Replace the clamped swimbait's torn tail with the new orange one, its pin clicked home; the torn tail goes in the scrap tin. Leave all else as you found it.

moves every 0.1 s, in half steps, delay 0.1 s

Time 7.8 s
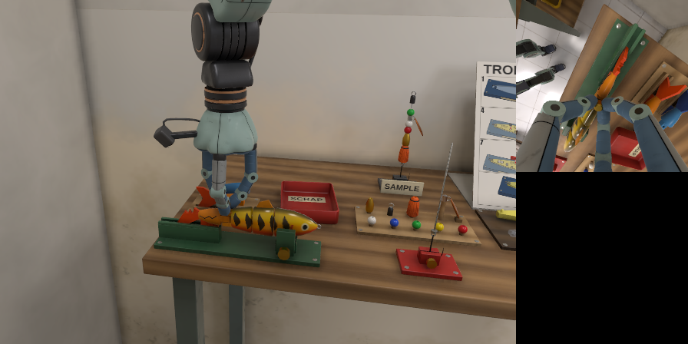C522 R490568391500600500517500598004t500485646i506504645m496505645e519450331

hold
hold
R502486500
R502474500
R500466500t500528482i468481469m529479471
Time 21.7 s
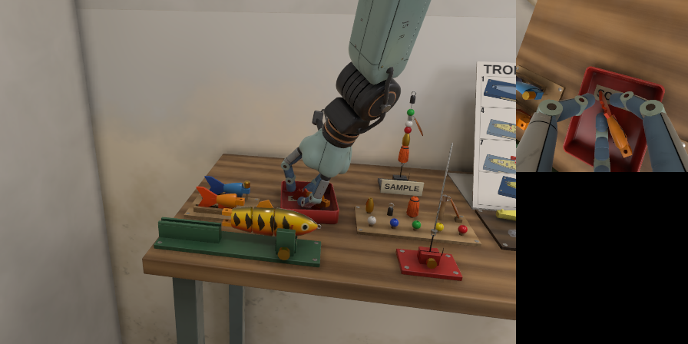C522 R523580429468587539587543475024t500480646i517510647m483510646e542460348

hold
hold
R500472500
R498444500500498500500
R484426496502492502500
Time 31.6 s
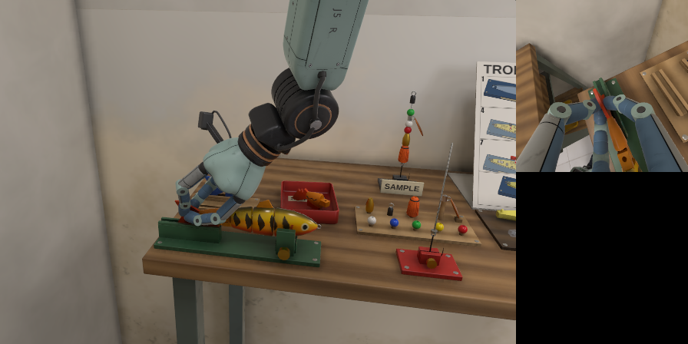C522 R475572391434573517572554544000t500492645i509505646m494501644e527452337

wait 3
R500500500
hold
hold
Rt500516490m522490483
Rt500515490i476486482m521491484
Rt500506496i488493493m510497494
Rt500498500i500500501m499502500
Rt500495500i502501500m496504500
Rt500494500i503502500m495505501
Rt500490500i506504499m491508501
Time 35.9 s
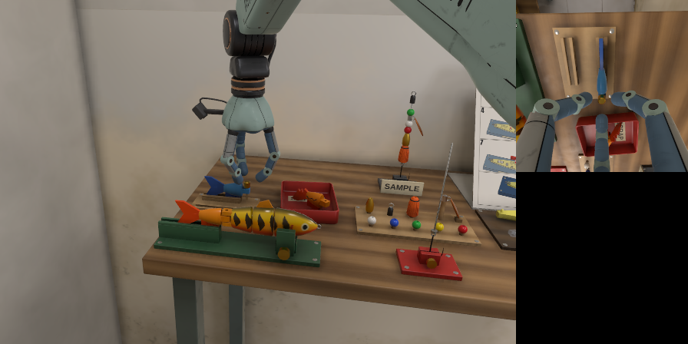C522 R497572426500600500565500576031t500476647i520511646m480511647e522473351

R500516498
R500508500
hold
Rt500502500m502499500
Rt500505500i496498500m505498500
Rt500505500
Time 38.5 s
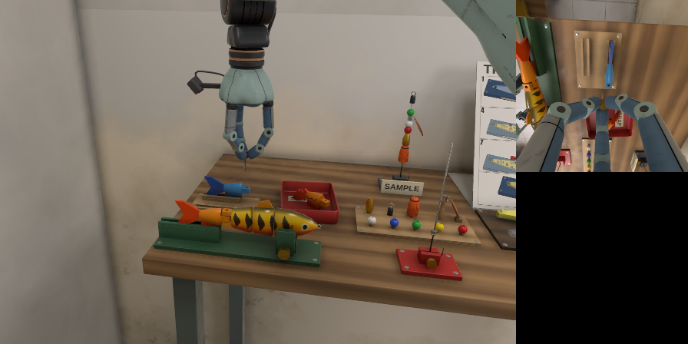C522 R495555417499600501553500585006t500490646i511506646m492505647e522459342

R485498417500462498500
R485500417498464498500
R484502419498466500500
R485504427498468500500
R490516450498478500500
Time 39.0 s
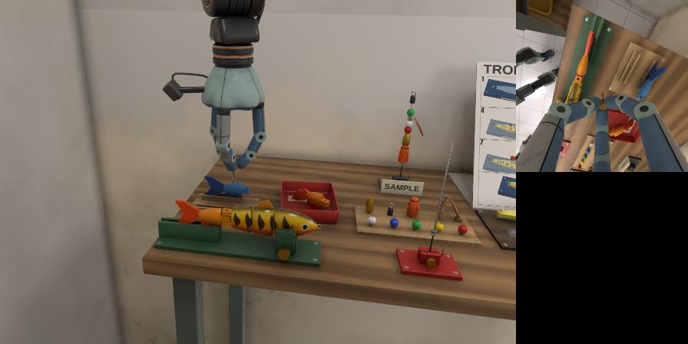C522 R491555397500600501525499597006t500490646i511506646m492505647e522446328

R495526475498488500500
R497520490
R498506498500498502500
hold
hold
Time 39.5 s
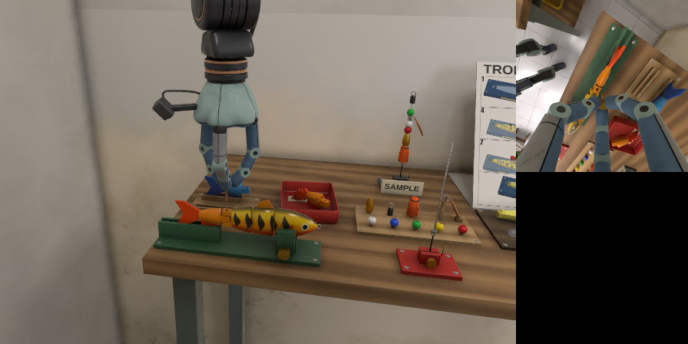C522 R490558392499600500517500599006t500490646i511506646m492505647e521446328

hold
R501504496
R499506492
R499504490
R499504490
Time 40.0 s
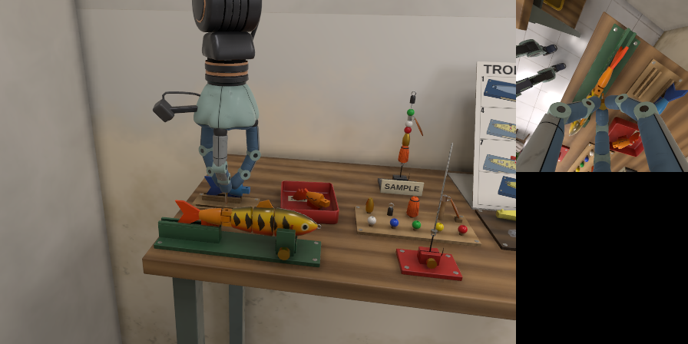C522 R490559390499600500517500599006t500490646i511506646m492505647e521446327

R499506492
R503508496
R504510499
R502510500
R498510502
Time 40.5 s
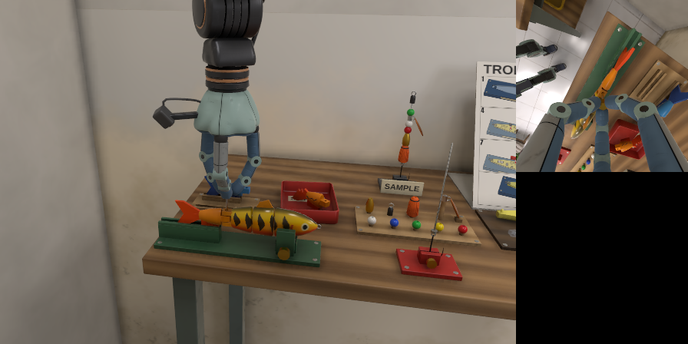C522 R490562389499600500517500599006t500490646i511506646m492505647e521446327

R498510502
hold
hold
hold
R500508500t501515491i480490487m519489486
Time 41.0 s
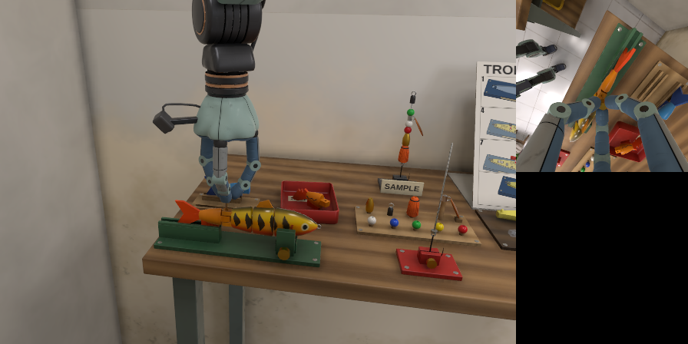C522 R490563390499600500517500599006t500490646i511506646m492505647e521447328

R500514500t501523485i471485477m528483476
R500518500t501526482i467482472m532481471
R500520500m532481470
R500520500t501526482
R500522500i468481472
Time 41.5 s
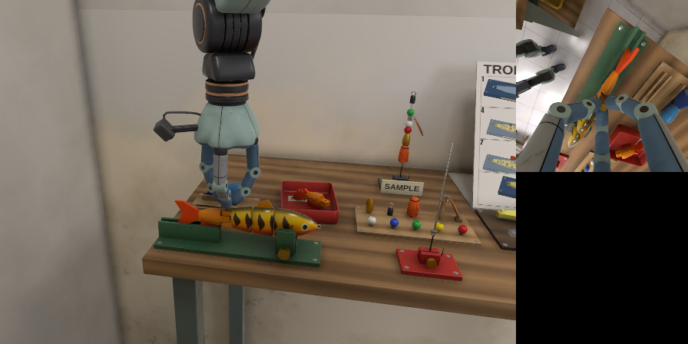C522 R490566389499600500517500599005t500491645i511507645m492505646e520448329

R500526500
R500524500
R500524500
R500522500498500498500
hold
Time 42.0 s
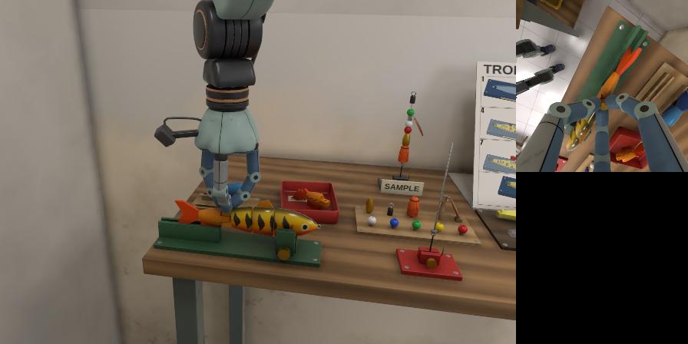C522 R490567390500600501517499599004t500491645i512506646m494504644e519449330

hold
R498526500
R498530500
R498532500
Rm529483474
hold
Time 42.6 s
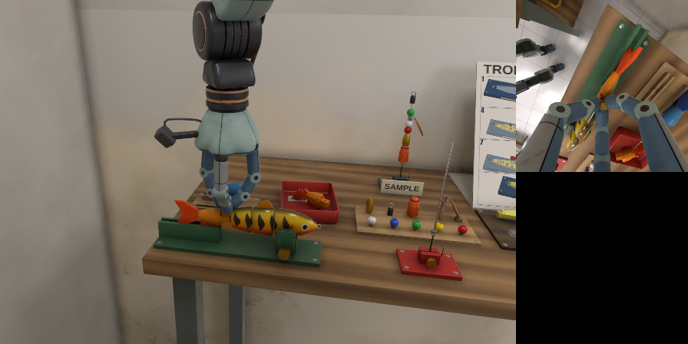C522 R490568390500600501517499599004t500490645i512506645m495503643e519449330

hold
R498534498
R498540498
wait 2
Rt500524484i475479476m524483479
hold
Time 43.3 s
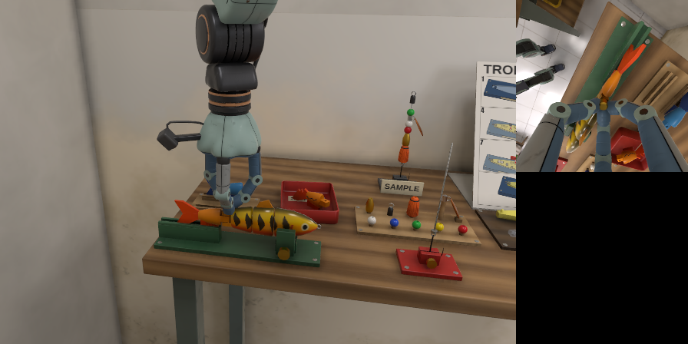C522 R491569390499600500517500599000t500492644i505510643m498504640e519450331

hold
R492524499
R492516499
R492508499
R492500499t500519489i479484483m519487486
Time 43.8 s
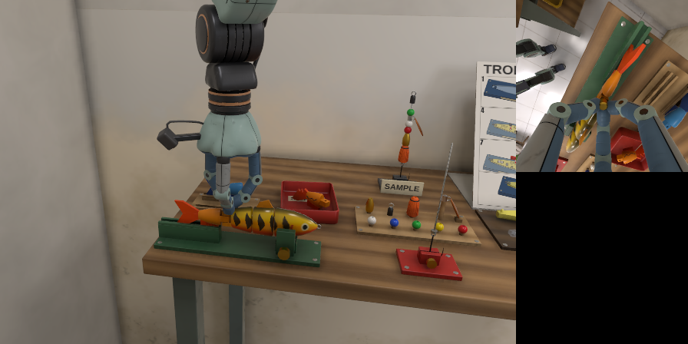C522 R491568390500600500517500599000t500492644i505510644m498503641e519449331

R492500497t500507496i492494495m507496496
Rt500499500i500501500m499501500
R490502499t500497500i502501500m497502500
Rt500497499i501500499
Rt500499499
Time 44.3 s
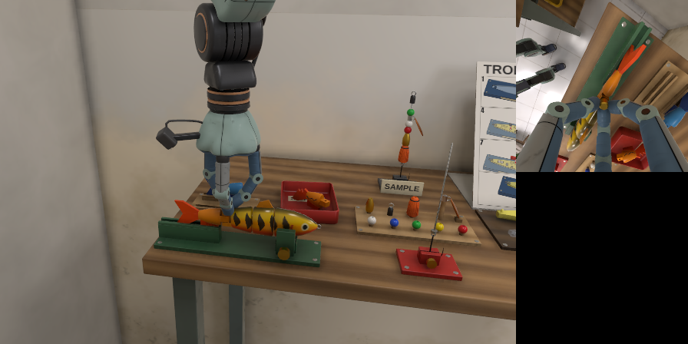C522 R490568390500600500517500599007t500488645i507512644m494506642e519449330

hold
Rt500501499
R498500500i500498499m502499499
R498490500
R498478500t500502499
R498470500m503499498
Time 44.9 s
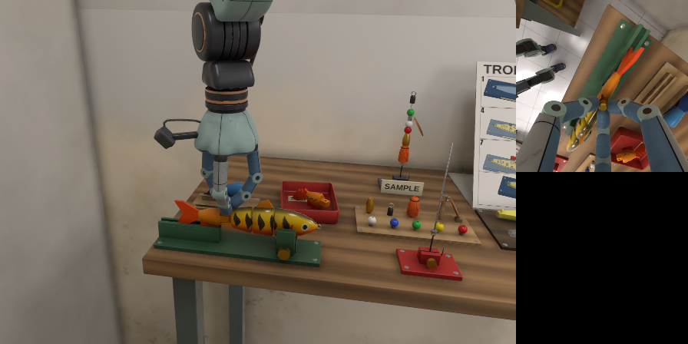C522 R490567390500600500517500599008t500487645i508512644m493506642e520448329

R496474501m503499498
R498486502t500497501i503499501m497501502
Rt500495502i505499502m493502504
Ri505499503m492503505
Rt500496502i505499502m493503504
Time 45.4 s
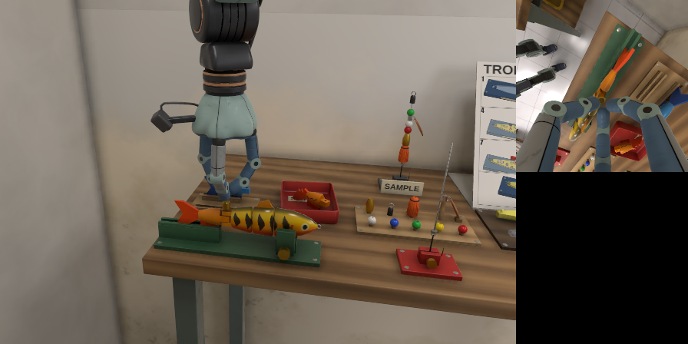C522 R489562390500600500517500599011t500485645i511510645m491506643e520447328

Rt500503501i500497501m499499502
Ri498497501
R500500500t500505500m503498500
Rt500505500i496498500m504498500
Rt500505500i495497499
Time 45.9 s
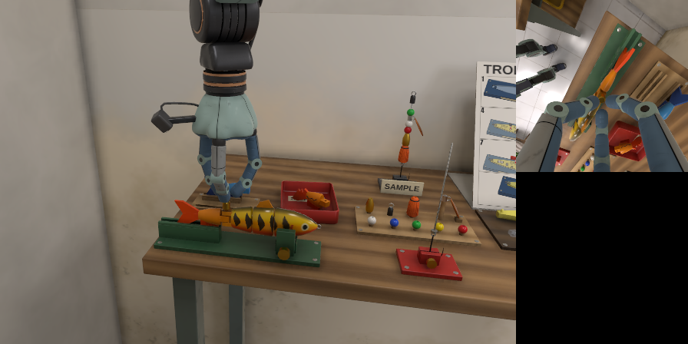C522 R490562390500600500517500599010t500488646i512507647m489506646e520447328

Rt500505500m503498500
Rt500505500i496497500m504498500
Rt500504500i496498500m504498500
Ri496497500m504498500
R500508500t500503499i498498499m502498499
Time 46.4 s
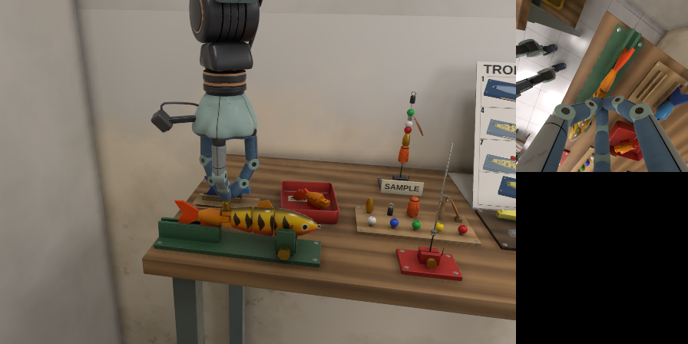C522 R490562390500600500517500599000t500493648i507505648m493505647e520447328

R500514500500502500500t500506498i494496497m505496497
R500516500t500506497m506496496
R500516500
R500520500t500519488i477486483m522487483
R500524500t500531476i464478462m536478463
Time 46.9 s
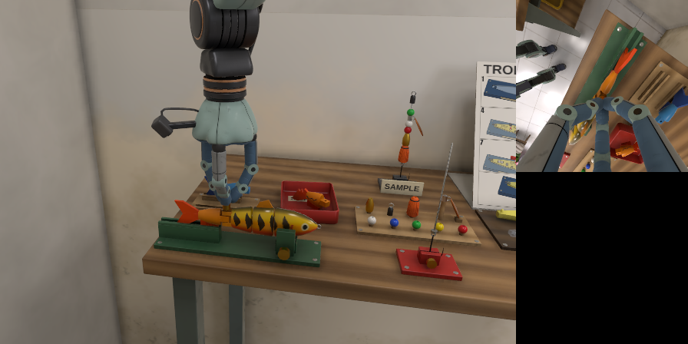C522 R490564390500600500518500598000t500495647i506505647m493505647e520448329

R500530500t500534472i461476456m539477457
R500534502i461476455
R500536502498500500500t500534471i460475454m539476455
Rt500535471i460475453m540476454
Rt500535470i459475452m540476453
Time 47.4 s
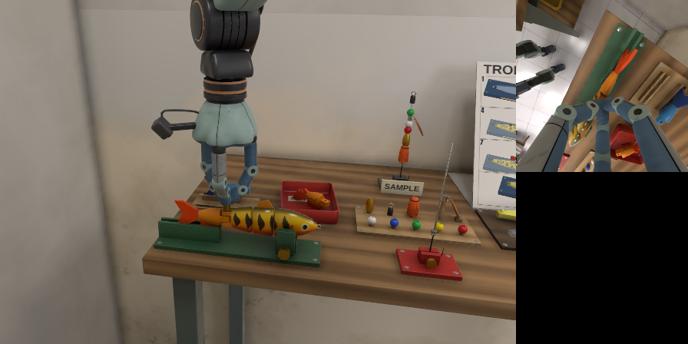C522 R489565390499600501518499598000t500496646i506505647m494505646e520448329

Rt500536469i459475450m541475452
R500534502i459474449m541475450
R500526502t500537468i458474448m541475449
R500516502
R500506502
R500494502
R500468500
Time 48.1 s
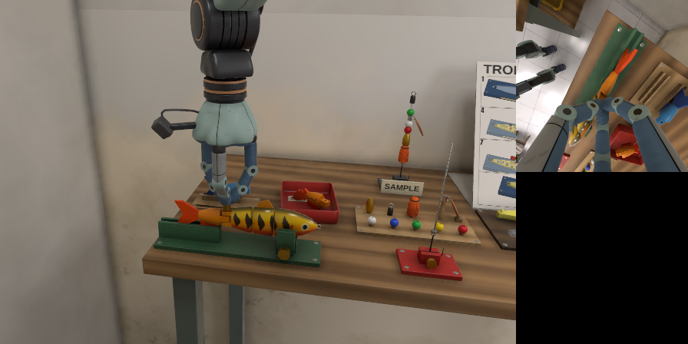C522 R489565390500600500518500598000t500496646i506505647m494505646e520448329

R502440498501500504500t500536468i459474449m541475450
R510434487504500519500t500522481i471481468m529482469
R515440478506500531500t500493497i499497493m501498494
R518450474505500537500t500471501i524512500m477512501
R518460472505500537500t500470502i526514502m474515502
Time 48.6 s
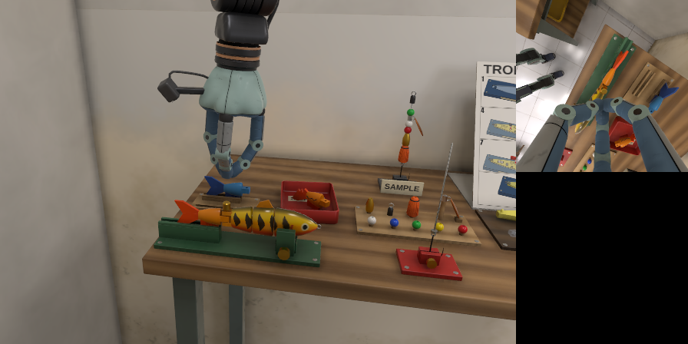C522 R491549386480598504518500598003t500489644i508504643m492504643e529437318

R516468474505500537500t500475503
R516470474505500537500
R515472480506500531500i505503500
R510480485503500523500
R503490492502500512500
